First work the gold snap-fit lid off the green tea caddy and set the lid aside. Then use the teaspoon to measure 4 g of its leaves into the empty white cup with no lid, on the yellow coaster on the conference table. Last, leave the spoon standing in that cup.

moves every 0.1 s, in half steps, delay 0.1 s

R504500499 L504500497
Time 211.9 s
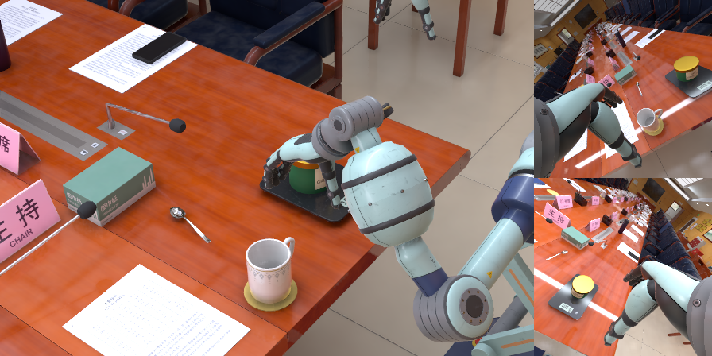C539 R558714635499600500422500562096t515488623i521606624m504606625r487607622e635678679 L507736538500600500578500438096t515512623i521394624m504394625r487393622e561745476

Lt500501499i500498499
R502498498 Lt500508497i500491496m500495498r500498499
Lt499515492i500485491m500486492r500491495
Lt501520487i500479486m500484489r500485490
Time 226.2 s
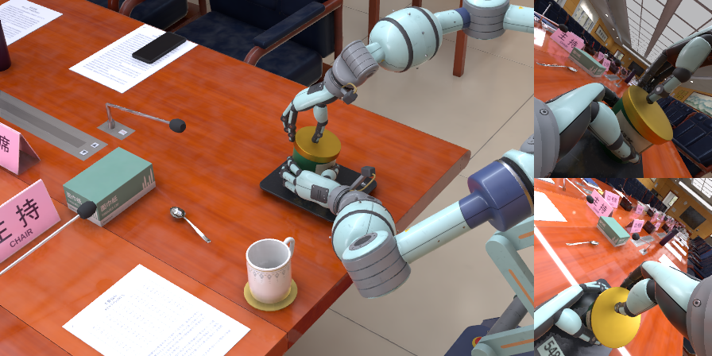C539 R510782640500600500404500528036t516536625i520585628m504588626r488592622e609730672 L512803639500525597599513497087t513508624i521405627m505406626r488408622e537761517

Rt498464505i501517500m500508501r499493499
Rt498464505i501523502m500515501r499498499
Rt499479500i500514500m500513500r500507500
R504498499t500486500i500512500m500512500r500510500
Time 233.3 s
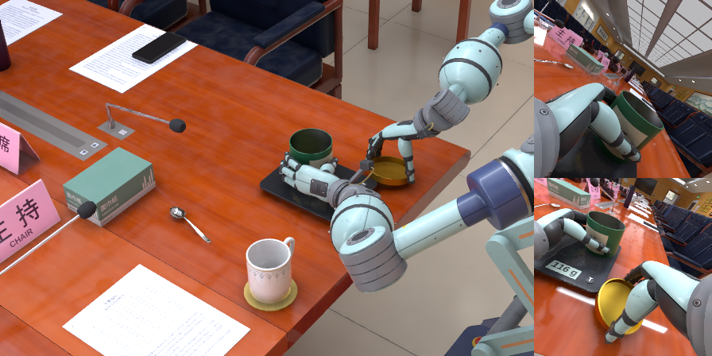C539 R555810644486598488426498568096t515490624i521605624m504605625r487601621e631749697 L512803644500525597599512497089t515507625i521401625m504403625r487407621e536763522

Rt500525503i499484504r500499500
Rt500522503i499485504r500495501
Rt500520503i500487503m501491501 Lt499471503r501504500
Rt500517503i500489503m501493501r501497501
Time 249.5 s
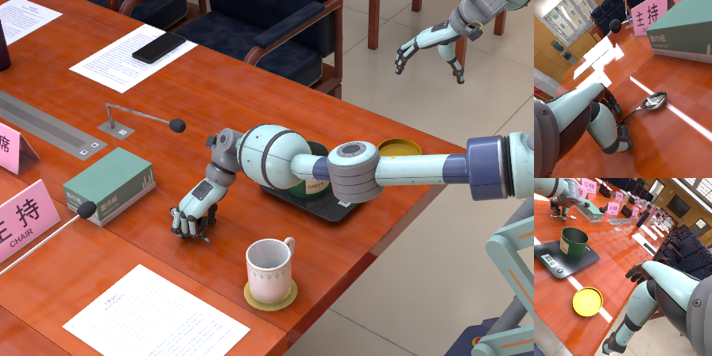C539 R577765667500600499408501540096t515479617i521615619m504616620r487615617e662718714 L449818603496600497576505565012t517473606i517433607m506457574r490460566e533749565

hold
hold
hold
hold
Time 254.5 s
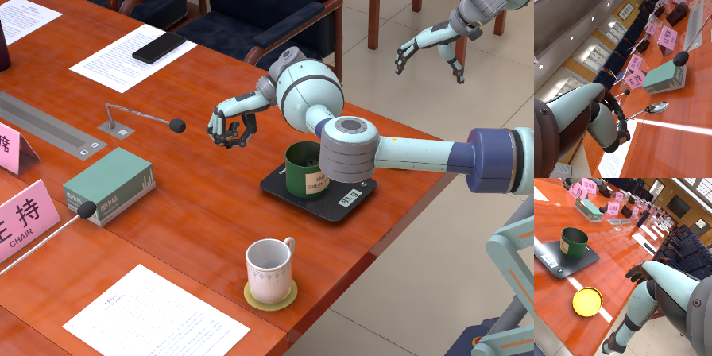C539 R577765667500600499408501540096t515479617i521615619m504616620r487615617e662718714 L469769613473590466595530505000t518463606i519448608m507456566r490458558e528723548

L543492516483536505500
L543494516484536502500
L543496516484534502500
L543500514484536502500
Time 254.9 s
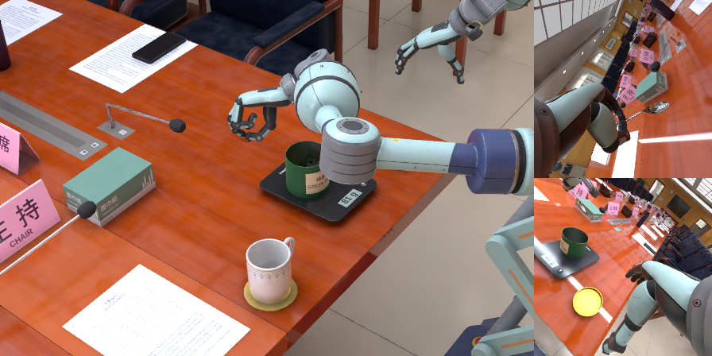C539 R577765667500600499408501540096t515479617i521615619m504616620r487615617e662718714 L478767617461584463591532474000t518463606i519448608m507456566r490458558e528721544

L543500514484536502500
L545500513485536504500e501496504
L545500513485536504500e501496504
L545502515484536502500e500498502
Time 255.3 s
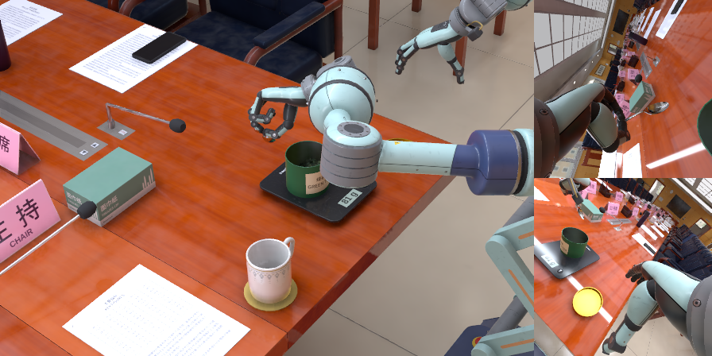C539 R577765667500600499408501540096t515479617i521615619m504616620r487615617e662718714 L486767621448578466579529447000t518463606i519449607m507456566r490458558e528720540

L543502514484536502500e500500502
L542500512486536502500e502496498
L540500512486532502500
L534500511488528502500
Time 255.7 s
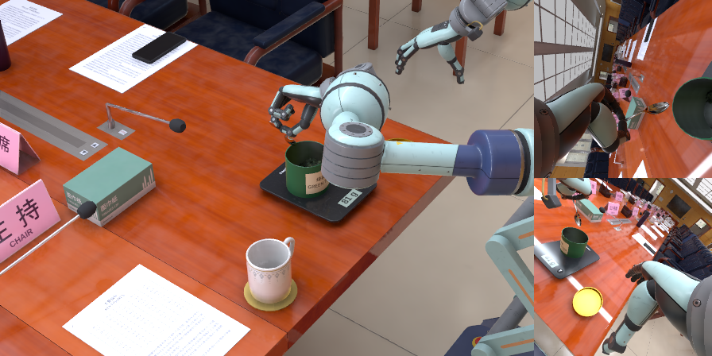C539 R577765667500600499408501540096t515479617i521615619m504616620r487615617e662718714 L495768624438573473561523424000t518462606i519449607m507456566r490458558e529718536

R502498500 L521500505492516501500
L508500499498506500500t500496498i501504498
Lt500495498i501505498m500499499r500500499
hold
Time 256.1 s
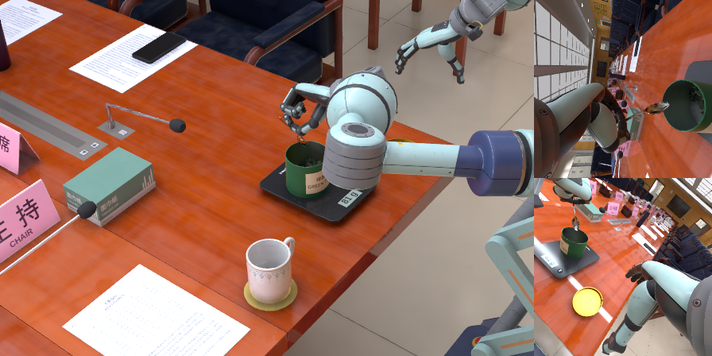C539 R577765668500600499408501540096t515479617i521615619m504616620r487615617e662718714 L499768626433571477549519415000t518462606i520449607m507456566r490458558e529717535

L502502500i500505497m500499498r500499498
L505526505493498507500
L508552511486498514500
L511568517482500517500
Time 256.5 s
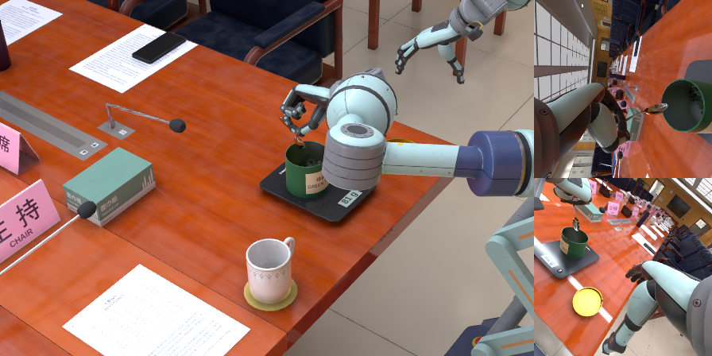C539 R577765668500600499408501540096t515479617i521615619m504616620r487615617e662718714 L499769626433570477549519415000t517462606i519449608m507455564r490457557e529718537

L511572517482500517500e498536577
L510562513488500512500e499532561
L509548507495500507500e500530540
L507536503502500500500
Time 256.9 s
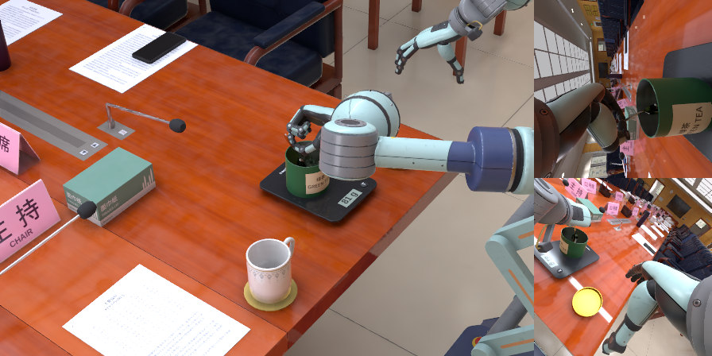C539 R577765668500600499408501540096t515479617i521615619m504616620r487615617e662718714 L501785630425558468547514413000t517462606i519450608m507455564r490457556e528725549

L507528503507500493500
L507518503512500488500
L507510503516500487500
L507506503518500485500
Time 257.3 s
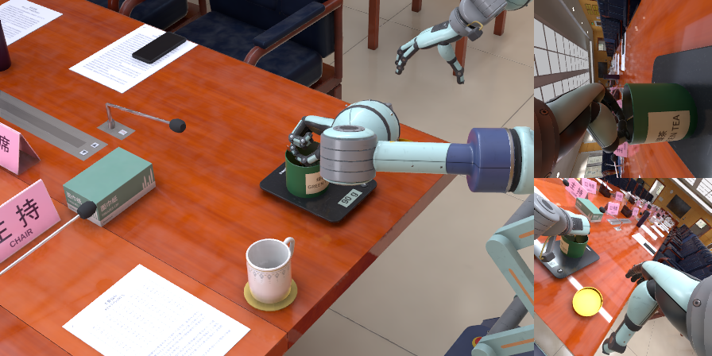C539 R577765668501600499408501540096t515479617i521615619m504616620r487615617e662718714 L502792631427562470548516414000t517462606i519450608m507455564r490457556e528729550

L506506501518500483500
L504506501518502483500
L502504502516502485500
L502496498514500488500
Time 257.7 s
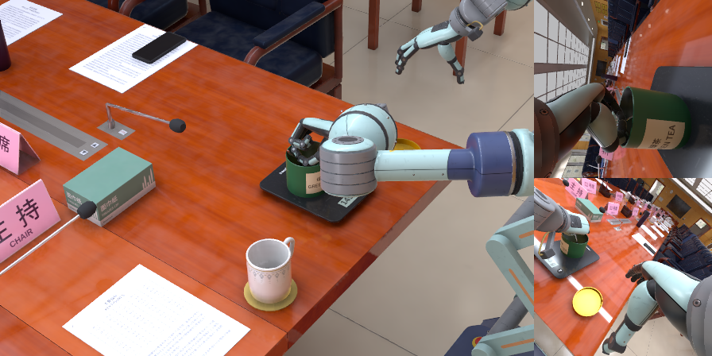C539 R577765668500600499408501540096t515479617i521615619m504616620r487615617e662718714 L503794632436574480550521416000t517462606i519450607m507455564r490457556e528731545

L499486492513500490500e498496488
L494482489515500490500
L492484485516500485500
L487486484519500481500
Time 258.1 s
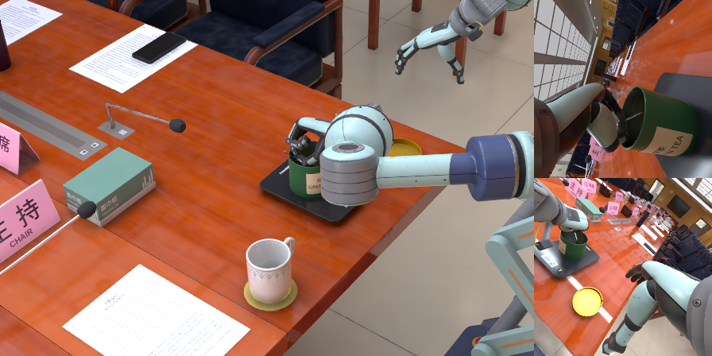C539 R577765668500600499408501540096t515479617i521615619m504616620r487615617e662718714 L503793632443581488552525419000t517462606i519450607m507455564r490457556e528731539

L487488482523500478500t501495498i501504498m500500499r500500499
L485492480527500478500
L489496481523502480500
hold
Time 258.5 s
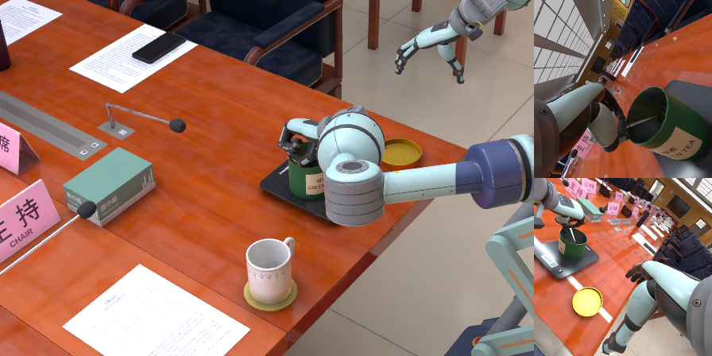C539 R577765668500600499408501540096t515479617i521615619m504616620r487615617e662718714 L500791629456590502557530423000t518461606i520450607m507455563r490457556e529731527

hold
hold
Lt500498499i500501499
Lm500500502r500501502
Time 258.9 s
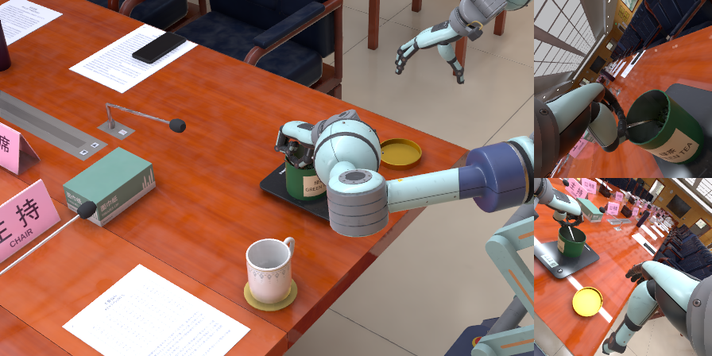C539 R577765668500600499408501540096t515479617i521615619m504616620r487615617e662718714 L499791628460592507558531424000t518461606i520450607m507455563r490457556e530732523

Lt500499499m500501503r500501503
Li500501499m500501504r500501504
hold
Lm500500502
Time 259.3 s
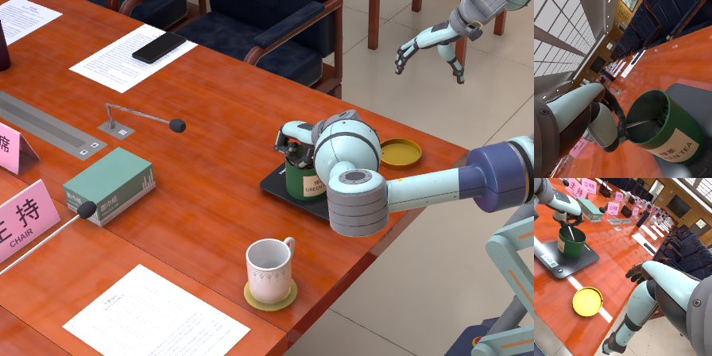C539 R577765668500600499408501540096t515479617i521615619m504616620r487615617e662718714 L499791628460592507558531424000t517461606i520450607m507456566r490458558e530732523

hold
hold
hold
hold
hold
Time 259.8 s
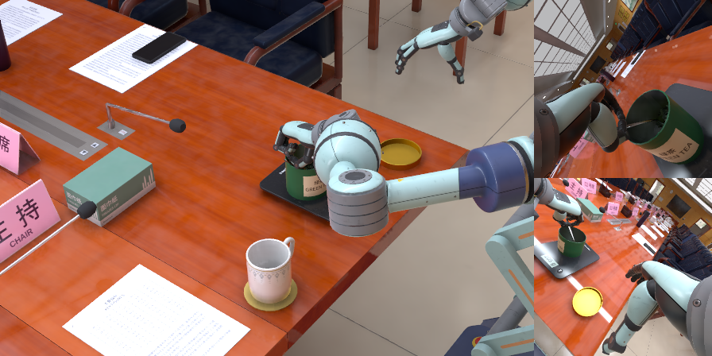C539 R577765668500600499408501540096t515479617i521615619m504616620r487615617e662718714 L499791628460592507558531424000t517461606i520449607m507456568r490458560e530732523

hold
hold
Lr500501501
hold
Lt500498500i500502500
